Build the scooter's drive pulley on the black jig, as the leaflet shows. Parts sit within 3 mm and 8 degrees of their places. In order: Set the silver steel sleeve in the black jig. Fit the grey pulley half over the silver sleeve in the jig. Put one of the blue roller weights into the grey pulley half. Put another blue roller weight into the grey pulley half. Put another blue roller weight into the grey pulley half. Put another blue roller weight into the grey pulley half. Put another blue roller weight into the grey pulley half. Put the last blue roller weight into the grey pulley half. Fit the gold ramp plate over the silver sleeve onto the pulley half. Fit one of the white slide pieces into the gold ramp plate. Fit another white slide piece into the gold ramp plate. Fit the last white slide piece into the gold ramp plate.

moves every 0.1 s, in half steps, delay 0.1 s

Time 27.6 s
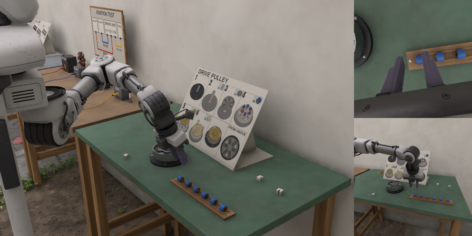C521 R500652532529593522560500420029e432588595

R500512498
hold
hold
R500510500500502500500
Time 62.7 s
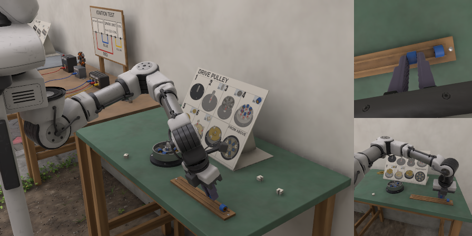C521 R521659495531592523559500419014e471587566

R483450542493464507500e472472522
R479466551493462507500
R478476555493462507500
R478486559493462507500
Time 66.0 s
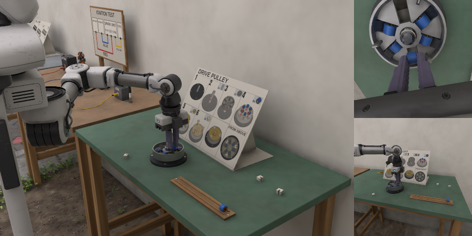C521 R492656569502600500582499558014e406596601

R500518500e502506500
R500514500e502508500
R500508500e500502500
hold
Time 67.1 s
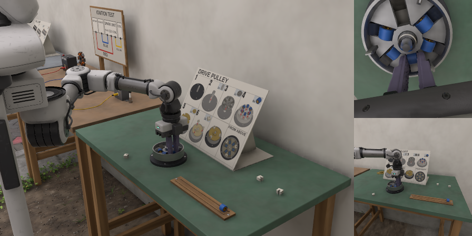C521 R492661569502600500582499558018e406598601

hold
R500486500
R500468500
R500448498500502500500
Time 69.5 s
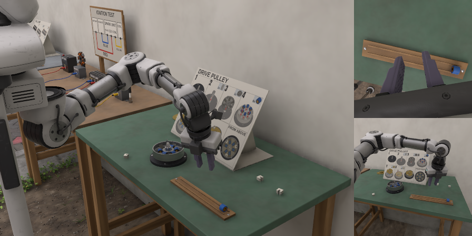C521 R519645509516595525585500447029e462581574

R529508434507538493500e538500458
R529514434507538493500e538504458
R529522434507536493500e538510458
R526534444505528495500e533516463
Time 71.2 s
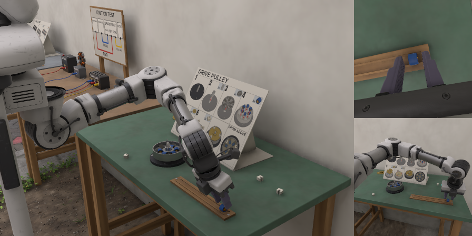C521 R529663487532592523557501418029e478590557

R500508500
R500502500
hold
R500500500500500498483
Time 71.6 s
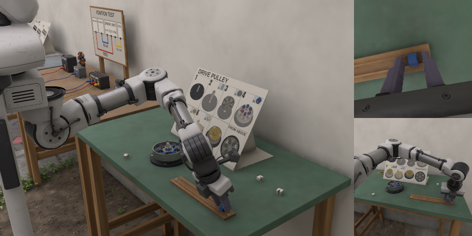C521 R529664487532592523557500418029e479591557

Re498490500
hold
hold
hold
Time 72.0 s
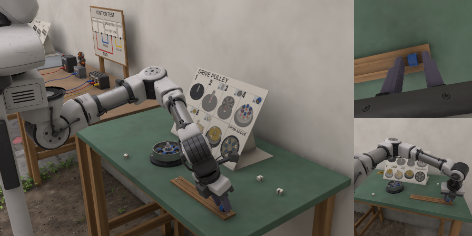C521 R529664487533591523557500418024e479590557

hold
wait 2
R500488500
R500470502
R494444511498494502500
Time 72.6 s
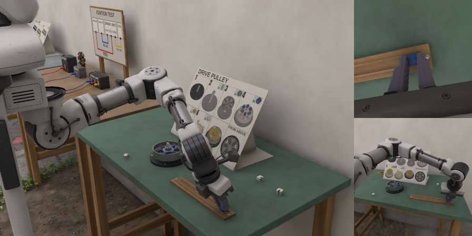C521 R529664487533592523557500418014e479590557

R488426524497486504500
R479430541497476506500
R472448556495468507500e465470537
R468468568493464507500e460480544
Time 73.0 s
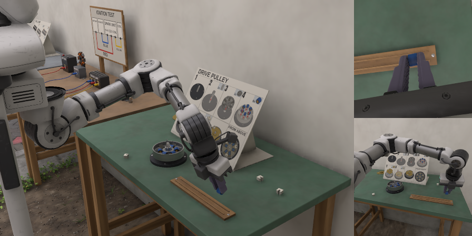C521 R526650492529593524565500424014e474584561

R468480572493462507500e457490548
R466492571493462507500e455498549
R465498573493464505500e451500550
R463500573493464505500e446504554
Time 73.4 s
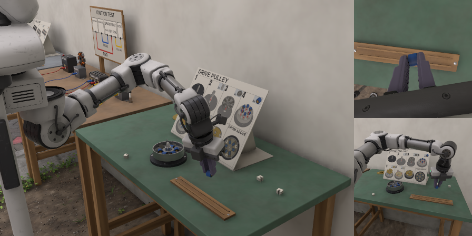C521 R519645506517595525583500444014e465581571

R463500573491462505500e443502551
R465500573491462505500
R465500573491464505500
R463500573491464503500
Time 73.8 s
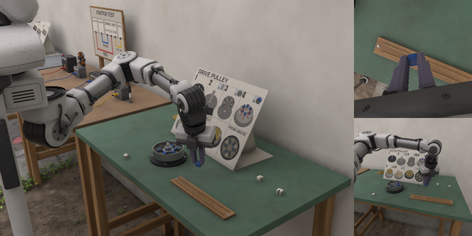C521 R512645522508597523595500468014e453582582

R463500573491462503500
R465500573492462501500e427502538
R465500573492464501500
R465500573490464500500
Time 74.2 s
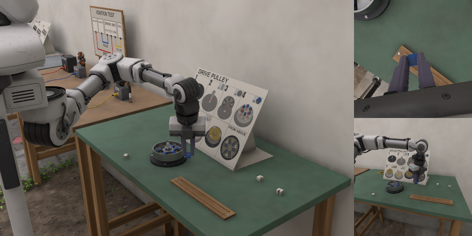C521 R505645537501599517600500495014e439584591

R465500573490462500500
R465502573490462498500e421506523
R464500571492464499500e422506519
R463500573492464499500e420510517
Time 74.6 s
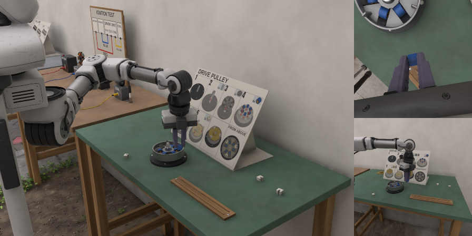C521 R497646553498600509598500522014e422586597

R465502573492464497500e423514513
R465504575492464497500e423514509
R463506577492466497500e426516506
R466508571494474497500e435516503
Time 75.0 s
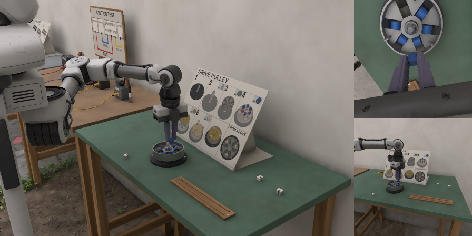C521 R490646569498600503589500547014e406589600

R471512562496486497500e445514501
R481514541500494500500
R488514524
hold
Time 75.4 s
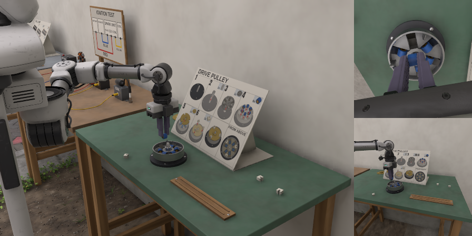C521 R484648581500600500582500558014e395592600

hold
R500500500
hold
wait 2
R500514500
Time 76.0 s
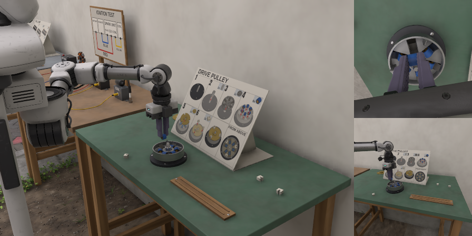C521 R483649583499600500582500558014e394593600

R498528502498500498500
R498538502
R500542502
R500536500
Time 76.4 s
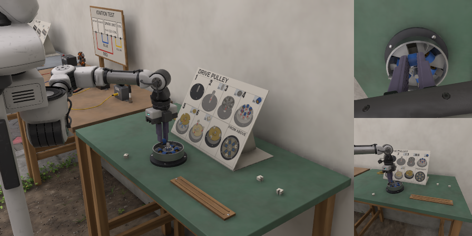C521 R483655583500600500582500558014e393596601

R500526498
R500516500
R500514500
Re498494500
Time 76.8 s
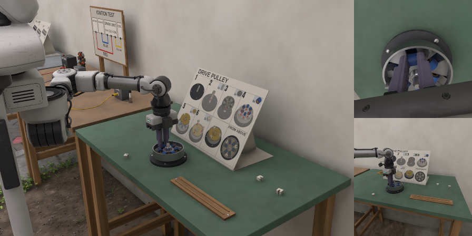C521 R483660583500600499582500558014e393599601

hold
hold
R500500500500500500504
hold
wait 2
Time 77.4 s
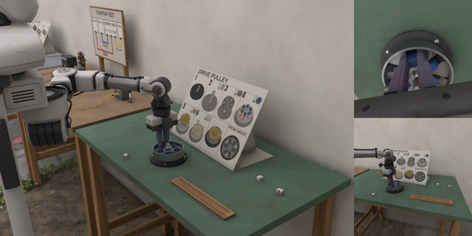C521 R483661583501600499582500558014e393599601

hold
hold
hold
R500488500
R500470500
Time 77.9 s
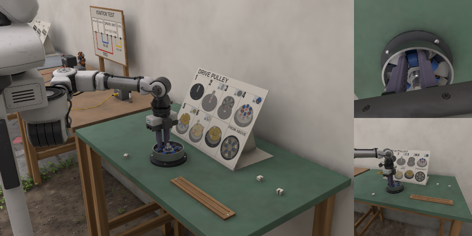C521 R483661583501600500582500558018e393599601

R500448502
R502436511500502500500
R506440537504510503500
R507454568505518505536e511472496
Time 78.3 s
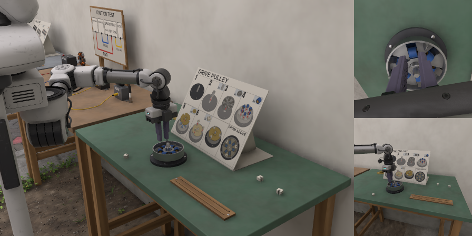C521 R483652584501600500582500557018e393595600

R504472594509524506500e507480497
R500486608511530506500e504490499
R495494611513532506500e500498500
R491500612513532504500e498498500
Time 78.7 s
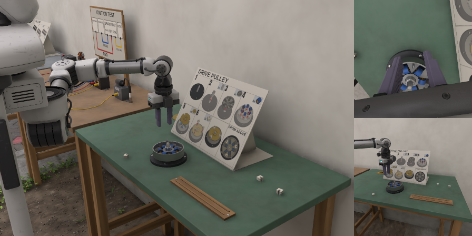C521 R484645602497600506590500543041e394591600

R487502613513534504500e496498499
R487500613513534504500e496500499
R491500614516534503500e498502500
R495502613516532501500e500504500
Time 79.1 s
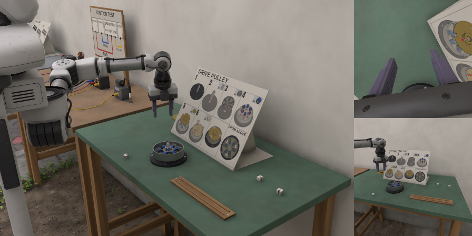C521 R482644625496599515598501520054e394591600

R501502614516532501500e510508502
R509502613514534500500e520512503
R522502611514534498500e534516506
R533504607517534497500e542516505
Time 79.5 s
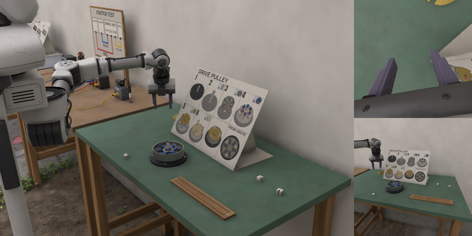C521 R482644649500597526600501496054e397592600

R548510601517534497500e558520504
R561516596515534496500e571526500
R571528583515532494500e581532500
R571538571513528494500e579538491
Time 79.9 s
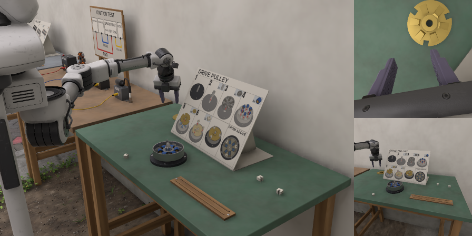C521 R491646670509593534596501472054e409596601

R560548551511520496500e571536490
R545552532507510497500
R526542517
R511530506
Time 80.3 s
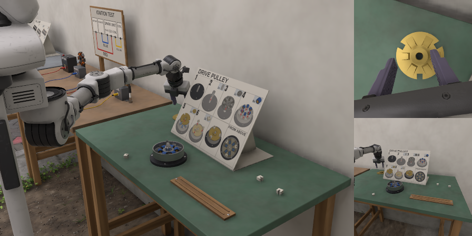C521 R502655682517591538591501458054e424603599

R504514501
hold
hold
hold
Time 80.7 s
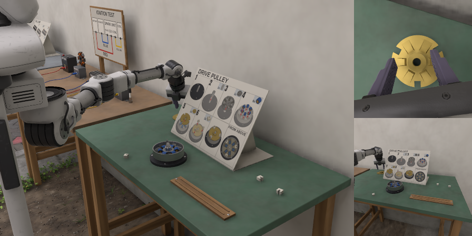C521 R504659682517590539591501458054e426606599

R501510496500502500500
R501522494
R501534496500502498500
R500538498
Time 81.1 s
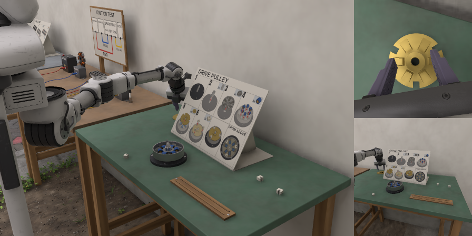C521 R504662681518590539590501457054e425607599

R500532500
R500520500
R500508500
hold
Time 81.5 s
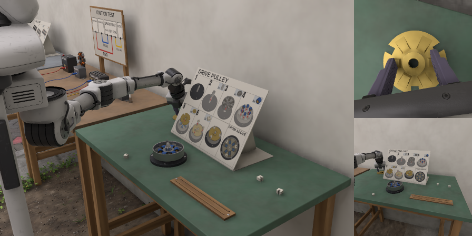C521 R504668681519590539590500457054e425610599

hold
R500500500500500500469
hold
hold
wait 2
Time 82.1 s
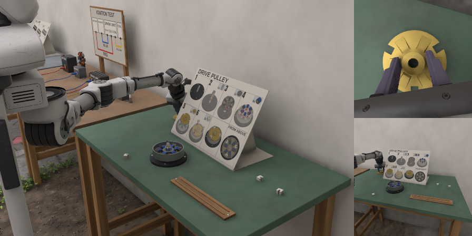C521 R504668681519590539590500457035e424611599

hold
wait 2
R500488500
R498470500
R491440492500502500500
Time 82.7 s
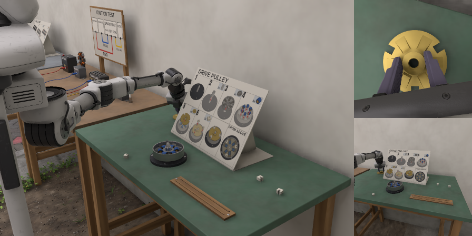C521 R504667681518590539590500457035e424610599

R483418481500504500500e462452510
R466416462500506500500
R449428445500508500500
R437452428500508502500
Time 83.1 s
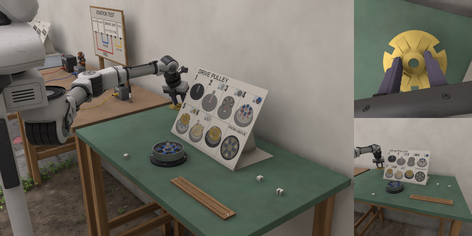C521 R499651676520590539589500454035e416602601

R435470416498510502500e387472497
R439488406498510500500e394478492
R441496403498510500500e397484485
R450500398498510500500
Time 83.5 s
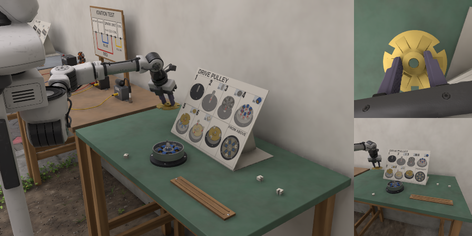C521 R486645658522590538586500448035e392596600

R457502393498510502500
R466502391498512502500
R474500390498512500500e446488481
R485500388498510500500
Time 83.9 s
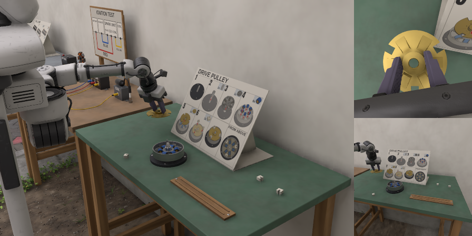C521 R477645636525590535581500442035e375595597

R495500386498510500500
R505502385498510500500
R513500389500510500500e506486499
R521500390500510502500e521482506
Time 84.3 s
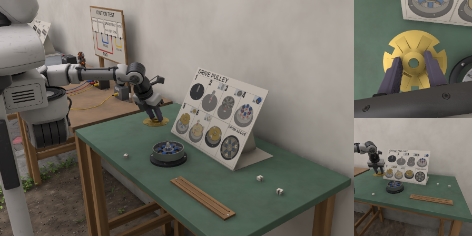C521 R477645613527590533577500436035e369593594

R529502391498510502500e539484511
R536504395498510500500
R539506401500510500500
R537508415
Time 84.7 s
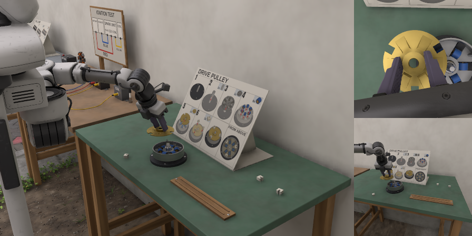C521 R483646590529590531572500431035e376590596

R532510432
R521512457
R512512478
R504508490
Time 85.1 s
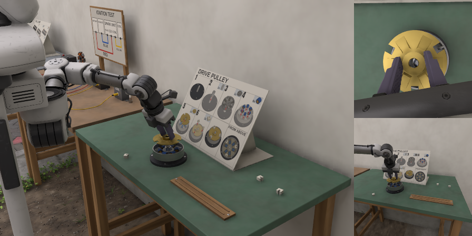C521 R488648578530591530571500430035e388589599

hold
hold
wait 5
R500508500e496498501
R498516500e496500501
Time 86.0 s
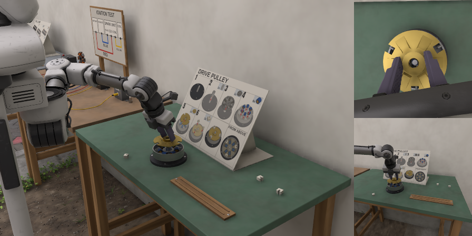C521 R489649577530591530571500430035e389590599

R498518500
R500518500500500498500
R500520500
R500520500
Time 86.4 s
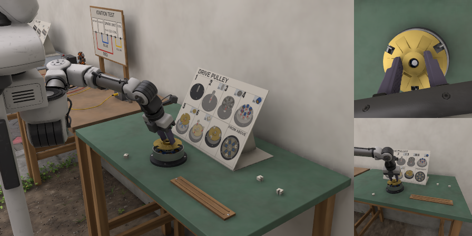C521 R489653577530590530571500430035e389591599

R500518500
R500514500
hold
hold
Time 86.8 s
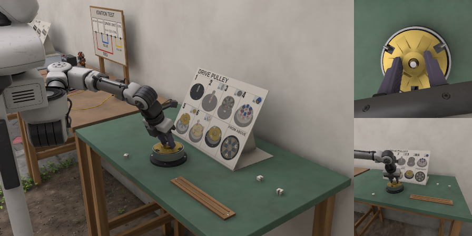C521 R489657577531590530571500430035e390593600

R500504500500500502510
R500504500500500502509
hold
hold
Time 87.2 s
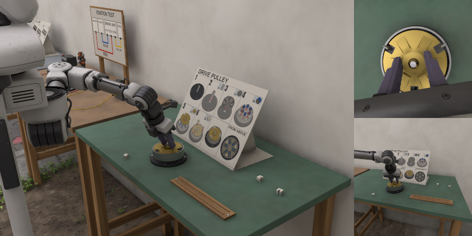C521 R489657577530590530571500430035e390593600

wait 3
R500502500
hold
hold
R500490500
